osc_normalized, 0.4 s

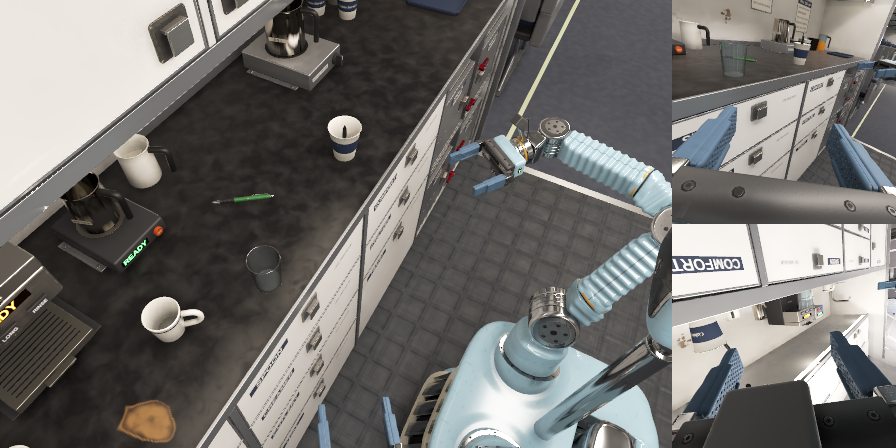R 378 -284 963, 62 77 -15, -78 63 -1, 94. L 352 299 963, 60 -80 -7, -80 -60 -4, 94. Camera 269 496 1760, 30 -51 -80, -87 -50 -1

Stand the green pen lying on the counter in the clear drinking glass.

[0.522, 0.248, -0.023, -0.215, 0.173, 0.020, -0.64, -0.002, 0.000, 0.002, 0.000, 0.000, 0.000, -1.00]
